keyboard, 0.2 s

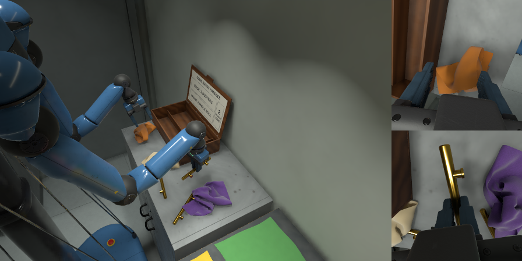R 5 797 695, 2 100 10, 71 6 -71, 13. L -265 757 971, 29 96 0, -84 25 -48, 70. Base. Camera 880, 0 65 76, 100 0 0

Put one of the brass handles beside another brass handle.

R> a16 f1 s9 q7 x13
